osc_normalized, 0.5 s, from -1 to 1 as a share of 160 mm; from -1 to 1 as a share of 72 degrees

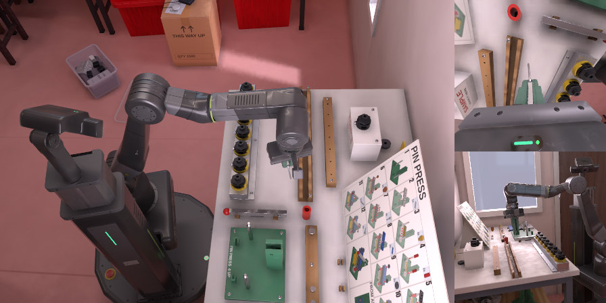R -106 -529 110, 20 0 -98, -8 100 -1, 9. Base. Camera -758 -384 1155, 57 1 -82, -13 -99 -11

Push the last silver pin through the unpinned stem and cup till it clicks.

[0.070, 0.550, 0.015, -0.107, 0.286, 0.380, 0.99, 0.000, 0.000, 0.000]
